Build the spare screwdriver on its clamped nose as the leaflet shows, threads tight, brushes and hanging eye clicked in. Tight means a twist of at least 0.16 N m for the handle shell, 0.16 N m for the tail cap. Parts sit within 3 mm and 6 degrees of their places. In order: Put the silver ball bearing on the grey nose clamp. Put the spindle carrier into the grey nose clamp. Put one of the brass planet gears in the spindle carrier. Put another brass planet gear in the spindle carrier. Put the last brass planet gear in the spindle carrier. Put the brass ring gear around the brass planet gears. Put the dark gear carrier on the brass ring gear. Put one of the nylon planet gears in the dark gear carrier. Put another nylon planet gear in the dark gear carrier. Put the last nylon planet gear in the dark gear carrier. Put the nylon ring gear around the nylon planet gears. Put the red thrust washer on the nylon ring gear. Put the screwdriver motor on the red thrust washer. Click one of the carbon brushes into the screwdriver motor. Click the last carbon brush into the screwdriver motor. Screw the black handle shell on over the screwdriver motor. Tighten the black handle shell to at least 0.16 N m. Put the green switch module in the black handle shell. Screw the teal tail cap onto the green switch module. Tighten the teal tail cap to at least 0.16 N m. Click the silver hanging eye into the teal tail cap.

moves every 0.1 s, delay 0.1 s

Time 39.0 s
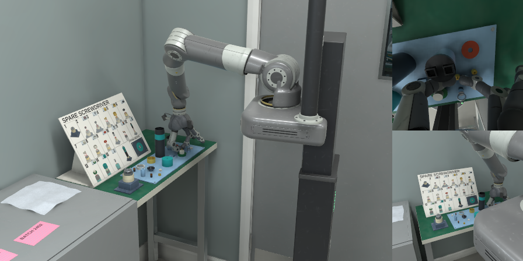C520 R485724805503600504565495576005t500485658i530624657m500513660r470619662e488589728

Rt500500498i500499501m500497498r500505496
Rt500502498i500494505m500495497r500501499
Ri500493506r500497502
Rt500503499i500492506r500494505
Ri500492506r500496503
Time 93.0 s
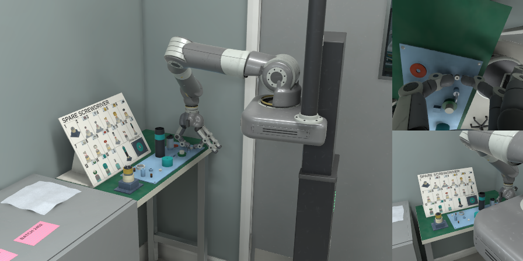C520 R497724810500600500595500469013t500481657i530623659m500517660r470623659e487597730

Rt500504500i500502498m500496500r500502498
Rt500505500m500495500
hold
Rt500504500m500495500
Rt500498500m500500501
Rt500500499i500502498m500497498r500502498
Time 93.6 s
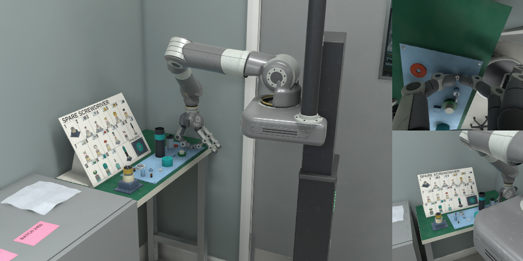C520 R497724810500600500595500469005t500485658i530622660m500513660r470622660e487597730

Rt500501498i500497502m500496497r500498502
Rt500503499i500494505m500495498r500495504
Ri500494505r500494505
Ri500497502r500494505
Ri500497502m500496498r500494504
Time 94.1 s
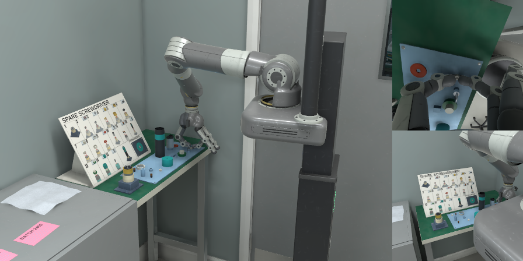C520 R497724810500600500595500469004t500484658i530614666m500511660r470617664e487597730

Rr500496503
R500499500i500496503r500497502
R500497500i500496503r500496502
R500490500t500504498i500498502r500499501
R500481500i500501499r500497502
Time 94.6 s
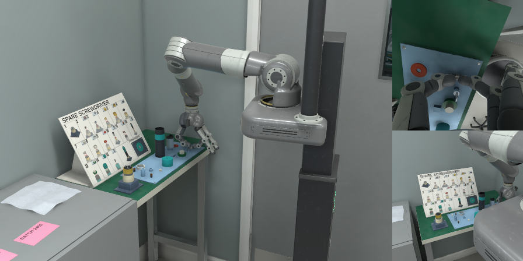C520 R497723810500600500595500469004t500484658i530610669m500511660r470609669e487597730

R500466500
R498454497m500495498r500500499
R492450486500498500500
R484454473499497500500e496467466
R476466461499496499500
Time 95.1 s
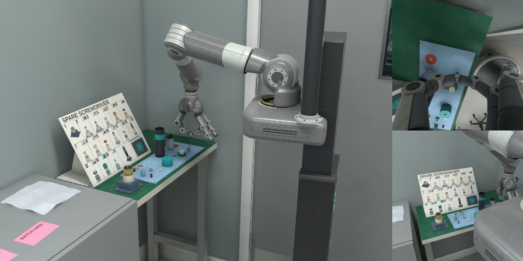C520 R496704808499600501595501470004t500485658i530607671m500512660r470604673e487582724

R471478452500496499500
R469487448500495499500
R468492447499495500500
R469494448499495500500
R469494448499495500500
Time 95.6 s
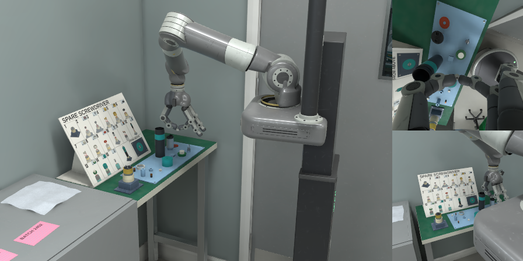C520 R481691782500600501597500478004t500485658i530607671m500511660r470604673e485570698

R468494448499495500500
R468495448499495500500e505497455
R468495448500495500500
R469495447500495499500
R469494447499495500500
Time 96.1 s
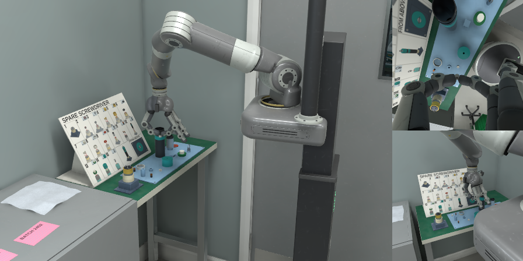C520 R463688753500600501599500487004t500485658i530607671m500511660r470604673e488567672

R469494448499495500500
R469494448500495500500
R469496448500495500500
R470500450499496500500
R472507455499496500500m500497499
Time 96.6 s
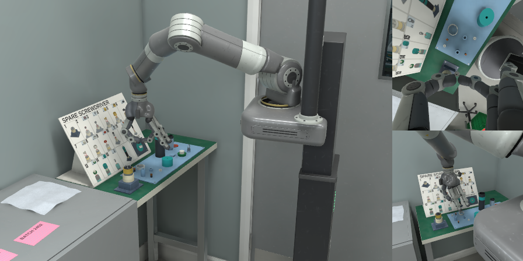C520 R446685724500600501600500496000t500486657i530607671m500509659r470604673e494567652

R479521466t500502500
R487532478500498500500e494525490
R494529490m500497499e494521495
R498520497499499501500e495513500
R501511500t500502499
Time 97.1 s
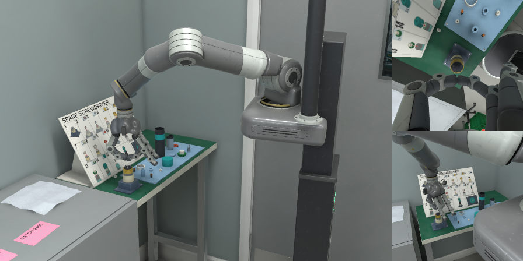C520 R437695708501600501600499501000t500488657i530607671m500508659r470604673e493577645

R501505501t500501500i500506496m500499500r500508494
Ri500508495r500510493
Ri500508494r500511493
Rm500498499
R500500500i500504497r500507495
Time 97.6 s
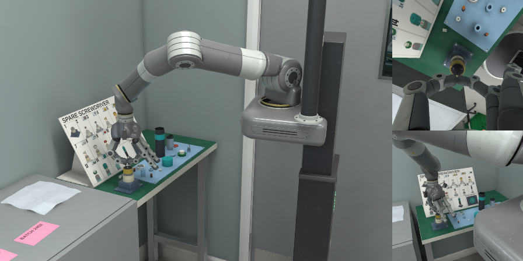C520 R436700707500600500600500502000t500487657i530612668m500508660r470609669e493578645

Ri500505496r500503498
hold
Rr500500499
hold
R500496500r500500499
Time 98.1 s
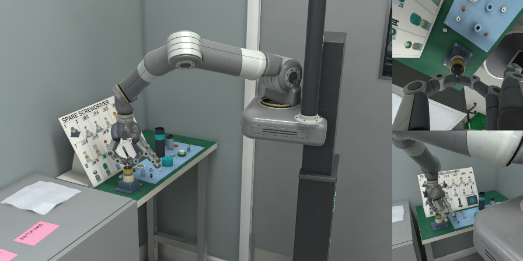C520 R436700707500600500600500502000t500487657i530613667m500508660r470615665e493578645

R500488501500499500500r500495503
R498486506501493498500i500505496m500499499r500496503
R492495516502480495500t500498500m500503500r500502499
R487507525503469493500t500495500m500507500r500509493
R485517529505463493500t500494500i500512490m500508500r500511491
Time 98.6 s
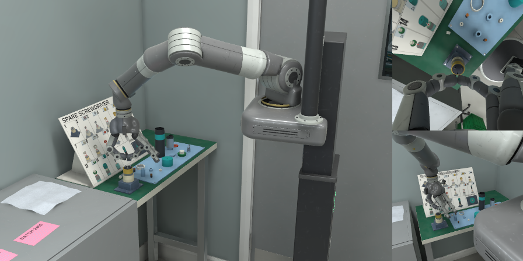C520 R436695709502600501599498510000t500487657i530613667m500508660r470612667e492577648

R486521530506462493500r500509493
R487523530507461494500i500508493
R487525529508463496500i500503497
R489528525508467498500
R492528518506475499500
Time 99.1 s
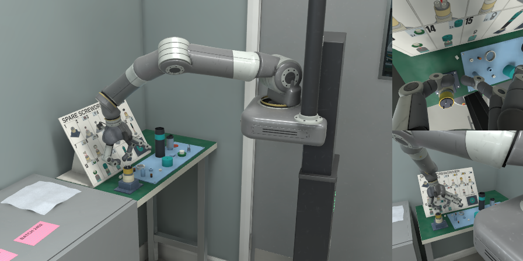C520 R427707727510598519562479576011t500482657i530624658m500516660r470625657e484587660

R496524509503487500500
R499516503502496501500
R500508500
R500503500
hold
